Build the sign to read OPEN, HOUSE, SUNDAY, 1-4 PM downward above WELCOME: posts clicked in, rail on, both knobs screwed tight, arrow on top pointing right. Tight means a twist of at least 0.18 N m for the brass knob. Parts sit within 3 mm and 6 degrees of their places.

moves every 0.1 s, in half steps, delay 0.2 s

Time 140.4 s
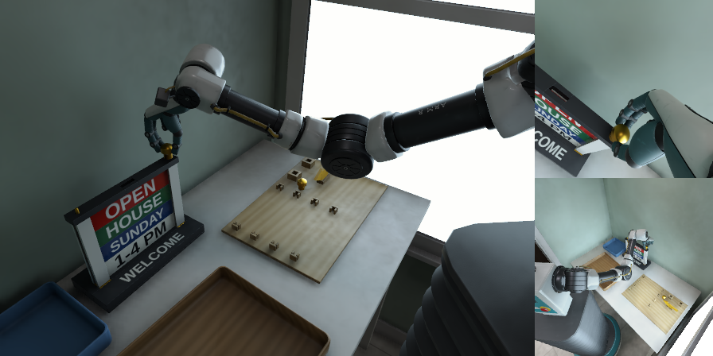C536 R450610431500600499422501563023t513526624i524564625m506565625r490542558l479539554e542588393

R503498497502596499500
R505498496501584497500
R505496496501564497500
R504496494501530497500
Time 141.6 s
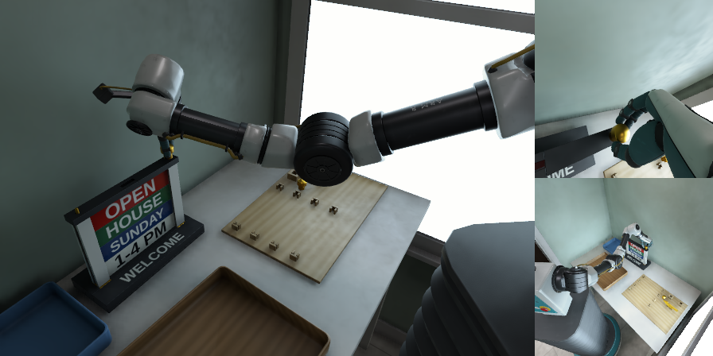C536 R450610430500600500468500595026t514525624i524567626m506567625r490542558l479539554e533583383

R502494499501406502500t500499500i500503500m500503500r500499501l501500501
R501494497499406503500t501500500r500498503l501500502
R501494497498408501500r500497504l500500502
R502494499500408500500
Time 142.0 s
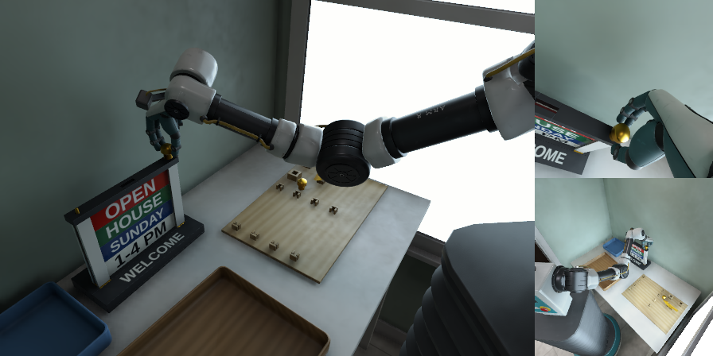C536 R450610430500600500415500552033t513523624i524570626m506571625r490541559l479539555e544589395

R502496499498408501500t501500500r500500502l500500502
R504494498498410501500r500500502
R504494498498420501500r500500502
R502494499498432501500r500500502l500500502
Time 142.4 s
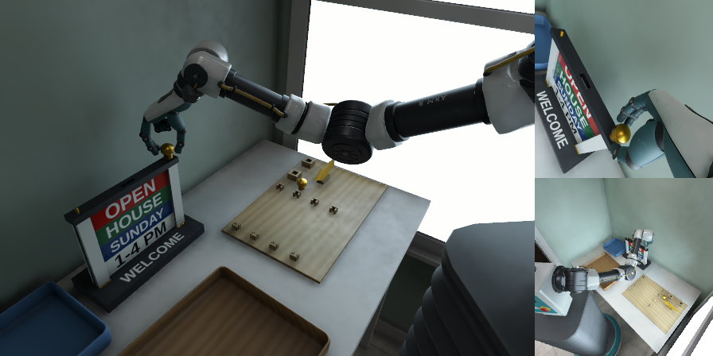C536 R450610430501600500400501496033t514523624i524571626m506571625r490539562l479539557e546584403

R502494499498440501500
R503494497501456502500r500501501
R505494496501478502500r500501501
Rr500501501
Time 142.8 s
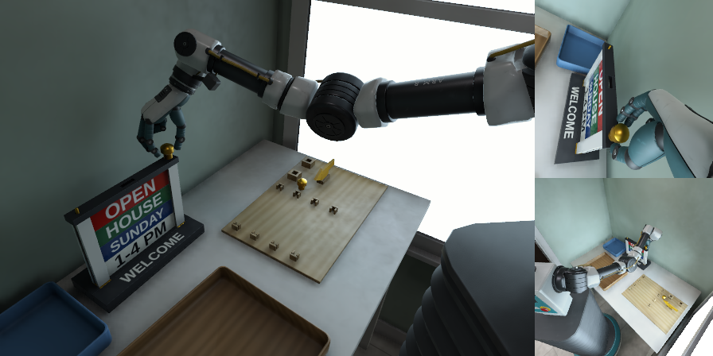C536 R450610431500600499414500449033t515523624i524571626m506571625r490539565l478539559e538572405

hold
Rl500500501
hold
Rt500504500i500494500m500495500
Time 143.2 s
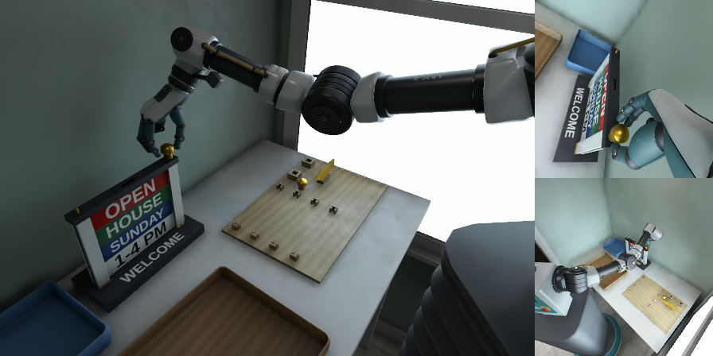C536 R450610431500600500417500444033t515523624i524571626m506571625r490540566l478539559e536568404

R503496497500506500500
R505496496500516500500m500495500
R506496498502536499500t501503499i500498499m500498499
R506496498500558500500t502521494i499490497m499491496r500500498l501501498
R503496497500568500500t504535486i498483493m499484492r500500497
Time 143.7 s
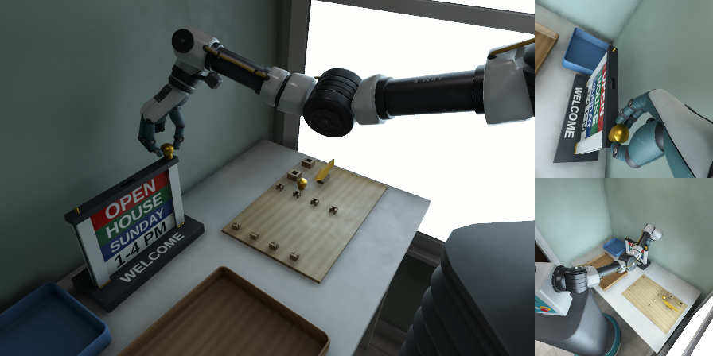C536 R450610431500600500412500452026t514525624i524566626m506566626r490540566l478539560e539574405

R503496497500578500500t505537484i497481493m499483492l501501497
R502496495500588500500t505535485i497480493m500483493r500500497l501500497
R501496497500596500500t506536484i496479493m500482493r500500497
R501496497500604500500t506532486i497481493m500484493l500500498
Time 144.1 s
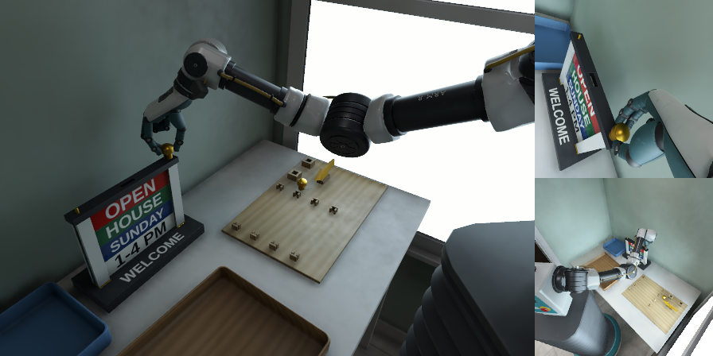C536 R450610431501600500400501495020t514529623i524564625m506564624r490540563l479540558e546583405

R501498497502610499500t505526490i497486495m499488495r500500497l500500498
R501498497502614499500t505519494i498490497m499492497l500500498
R501498497502608499500t504512497i498493498m499495498r500501497l500501498
R503498497501594497500t504509498i498495499m499497499l500501498
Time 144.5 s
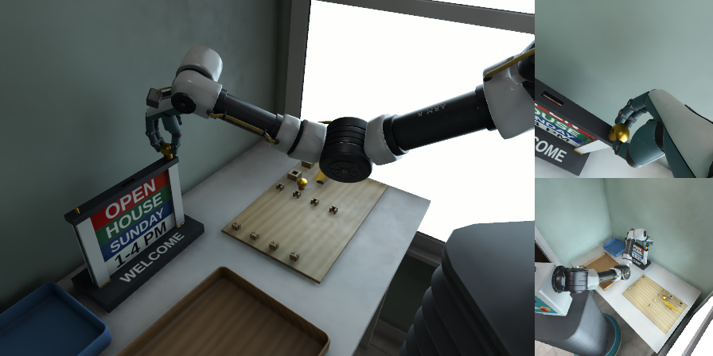C536 R450610431500600500431500572020t513528624i525564625m507564625r491540560l479540554e539588389

R503498497499582498500t503507499i498496499m500498499r499501498l500501498
R503498497500560500500t503505499i499497499m500499500r499501499l500501499
R503496497502530499500t503506499i499496499
Rt504510498i499494498m500496499r500501500
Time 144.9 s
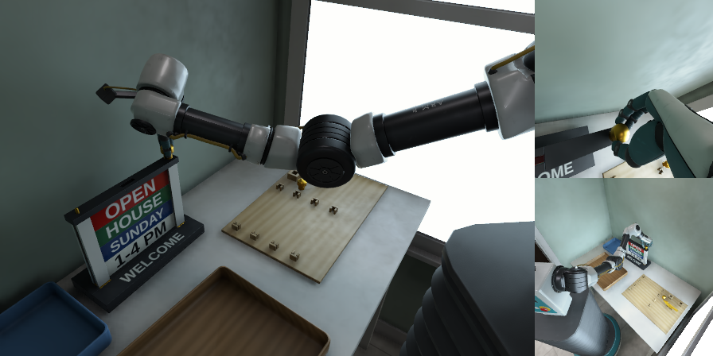C536 R450610431500600500485500599022t514527624i524565626m506565625r490541557l479541552e529579380

R503498497499500498500t504515496i498491497m500493497
Rt504516495r500501499
Rt503516496i499490498m500493498l500500499
R503496497500496500500t501508498i500495499m500497499
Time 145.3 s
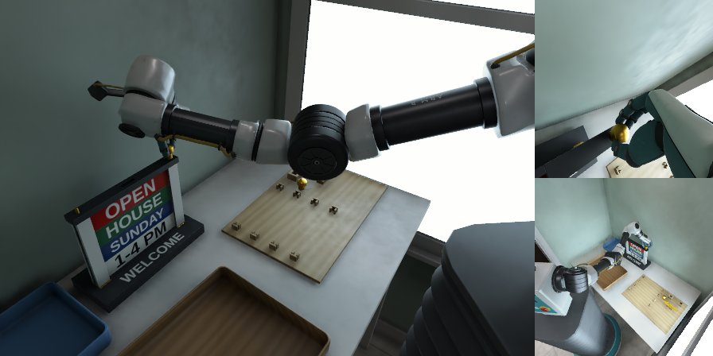C536 R450610431500600500497500600022t515527624i524564625m506564625r490542557l478541552e526575378

R503496497500490500500t500499500i500501500m500501500r500499501l500500501
R502498499498468501500t500497500i499502500m500503500l500500501
R502498499498440501500t500495500i499504500m500504500
R504498498500420500500i500504500m500504500
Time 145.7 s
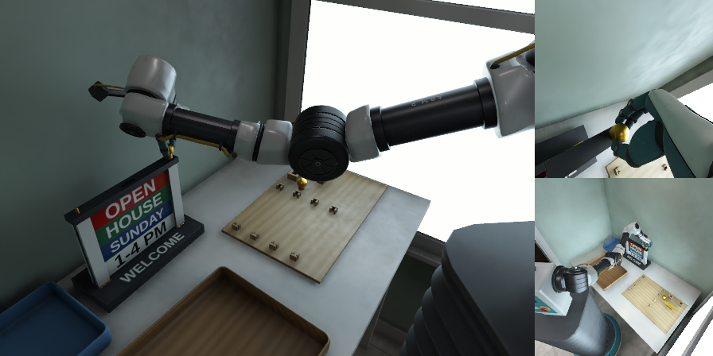C536 R450610430500600500494500600023t515527624i524565626m506565625r490542556l478541551e527576379

R504496498500404500500t500498500
R504494498500392500500i500502500m500502500r500500502l501499502
R504494498499388503500r500498503
R504494498498388501500m500501500r500499506l501497504
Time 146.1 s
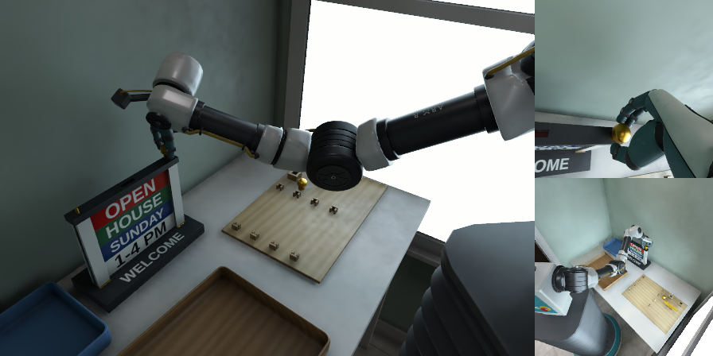C536 R450610430501600500434501575032t515523624i524570626m506570625r490541557l478541552e541588391

R502494499498396501500r500500504
R501494497498406501500r500500504l501498503
R501494497499416503500l500500502
R502494499498430501500r500500502
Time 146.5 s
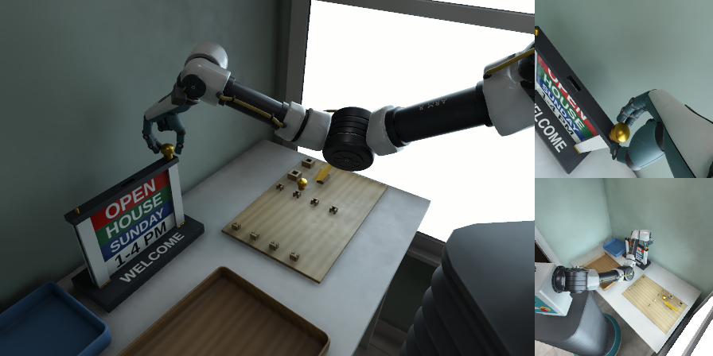C536 R450610431501600501400501506033t515523624i523570626m506571625r490540563l479538556e545583404

R502496499498440501500r500500502
R504494498498442501500l500501501
R505494496500458500500
Rl501500501
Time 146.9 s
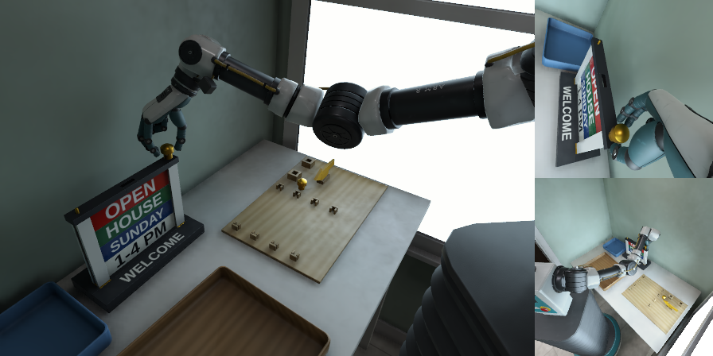C536 R450610431500600500410500456033t515523624i523570626m506571625r490540565l478538558e538571405

R505496496500496500500
R506496498
hold
Rt500501500i500497499m500498500
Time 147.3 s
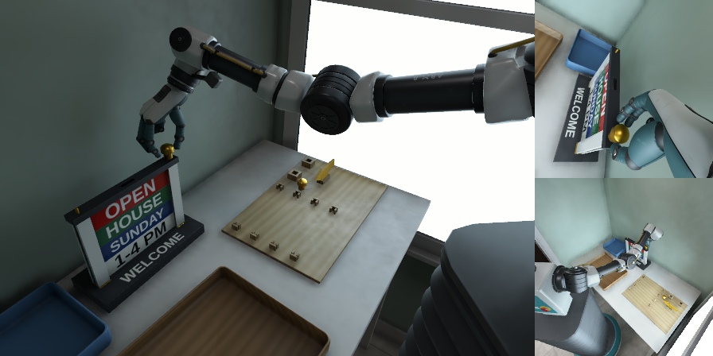C536 R450610430500600500417500444033t515523624i523570626m506571625r490540566l479539559e535567404

R504496498500506500500t500504500i500494499m500495500
R503496497500512500500i500495500
R506496498502530499500t500504500m500496500
R506496498503552501500t501502500i500501500m500499500
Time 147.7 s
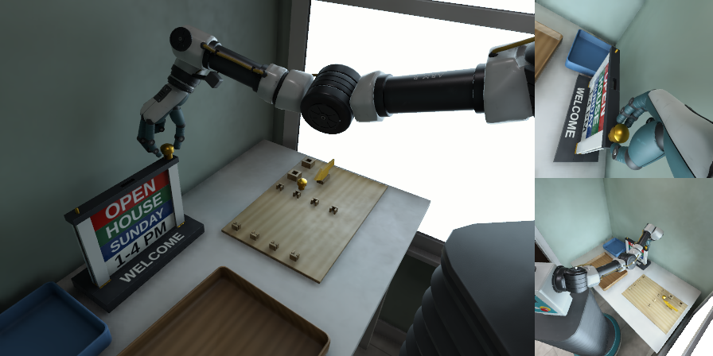C536 R450610431500600499416500446028t515524624i523567625m506568625r490540566l479539559e536569404

R505496496501566502500t502520494i499491497m500492496r500500498l500501499
R503496497500576500500t504532487i498484494m500486493r500500497l500500497
R503496497500584500500t505534485i498482493m499484492
R500496496500592500500t505534485i497481493m499483493r500500497l501500497
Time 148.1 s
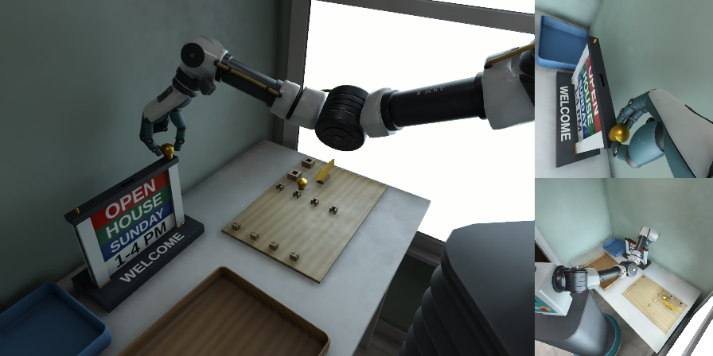C536 R450610431500600500401500483022t514528623i524566625m506565624r490540565l479539558e545582405

R500496496500602500500t506537482i496479492m499482491r500500497
R500496496500608500500t505535484i496480493m500483493l501501498
R501496497502612499500t505530488i498485495m500487495r500500497l500501498
R501496497502612499500t504524491i499487496m500490496l500500498
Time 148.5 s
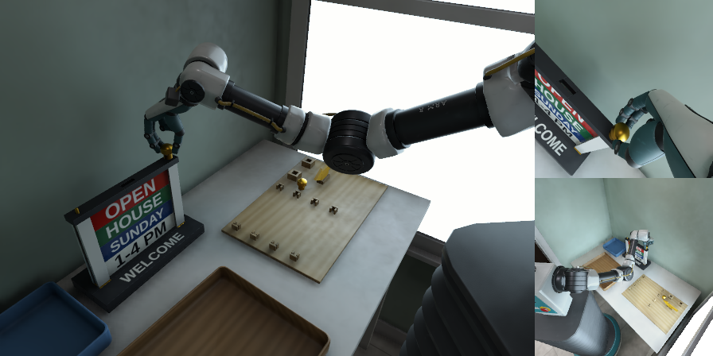C536 R450610431500600499414500551020t514529623i523565625m505564624r490540562l479539555e543589394

R501496497502598499500t503520493i499489497m500492497r500500497l500500498
R501496497501586497500t503515496i498492498m500494498r500501497l500501498
R501496497501568497500t502511497i499494498m500496498
R501496497500538500500t502510497
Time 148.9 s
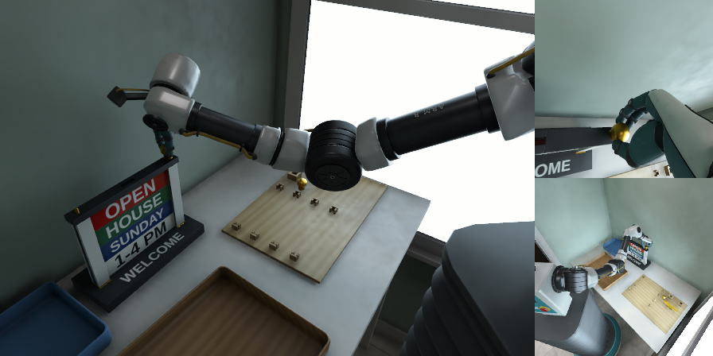C536 R450610430499600500474500597021t514529623i524565625m505564624r491540559l479540553e530580381

R503496497500512500500r499501499l500501499
Rt504516496i498492498m500493498r499502499
Rt505527490i498486495m500488495l500501500
R503494497499498498500t503519494i499491497m500492497r500501500
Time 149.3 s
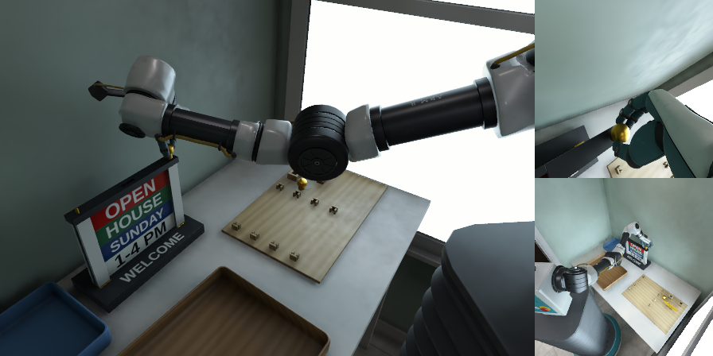C536 R450610430499600500498500600022t513528623i524565625m505565624r490541557l479541551e527575379

R502494499500492500500t500503499i500498499m500499499r500499500l500499500
R502496499500476500500t499497500i500502500m500502500l500499500
R502496499500448500500t500496500i500504500m500504500r500499500
R504496498500424500500i500503500
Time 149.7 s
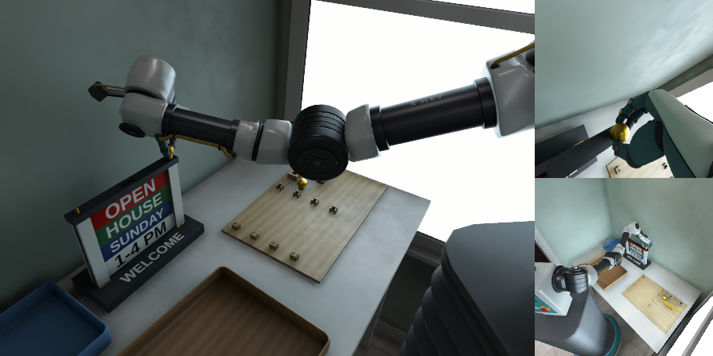C536 R450610430500600500495500600022t514528623i524565625m505564624r490542556l478542551e527576379

R504496498498406501500
R504496498498394501500i500501500m500502500r500500502l501500501
R504496498500390500500t501499501i500502501m501502501r500500504l501499503
R503496497500390500500m501502501r500499503l501498504
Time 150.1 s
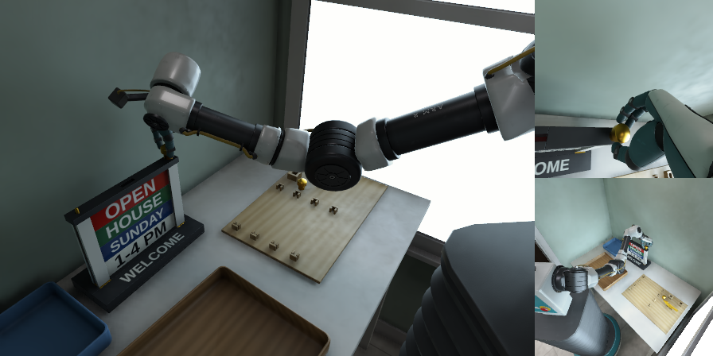C536 R450610431500600500438501579029t514524623i524569625m505568624r490541557l478541551e540588391

R501494497498394501500t501499501r500499506l500499505
R501494497496402502500m500501500
R501494497497412503500r500500504l500499503
R503494497499426503500i500501500r500500502l501499502
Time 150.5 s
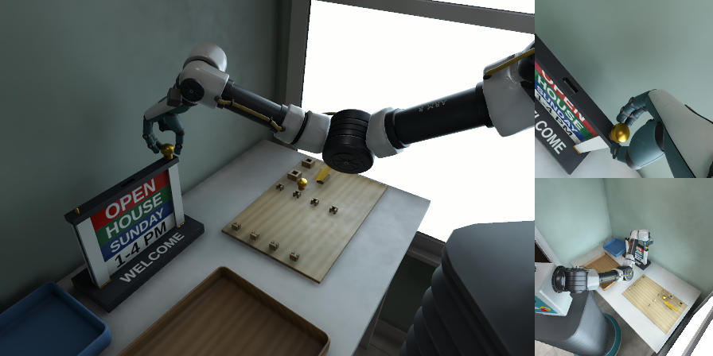C536 R450610431501600501401501511032t514523624i524571625m506570625r490540562l478539556e546584404

R504496498498436501500r500500502l501500502
R504496498498440501500
R503494497500452500500
R502494495500476500500
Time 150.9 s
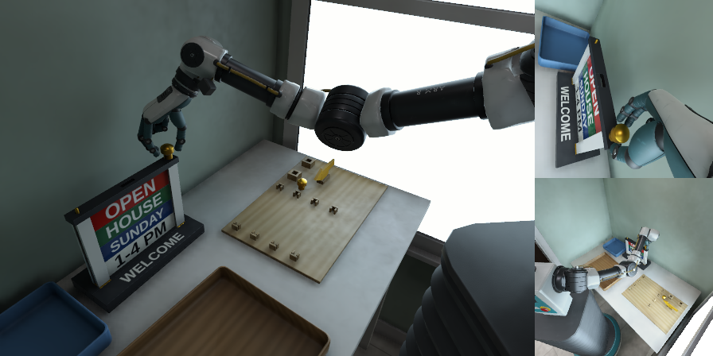C536 R450610431500600500407500463033t515523625i524571626m506571625r490540565l479539558e541576405

hold
hold
hold
R506496498
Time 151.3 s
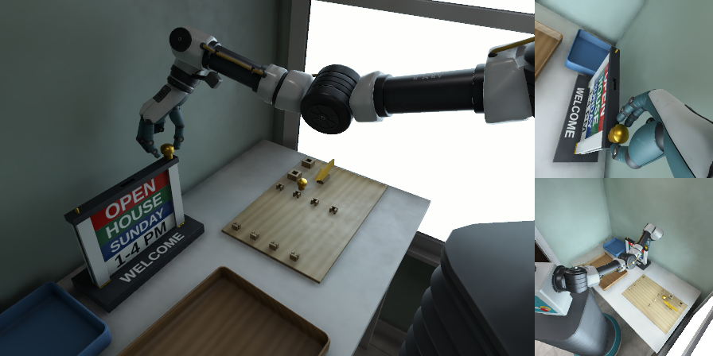C536 R450610430500600500417500444033t515523625i524572626m506571625r490540566l479539559e535568404

R506496498500502500500t500506500i500494500m500496500
R506496498500508500500
R504496498500524500500i499494500m500496500
R503496497502546499500t501504499i499498499m500499500
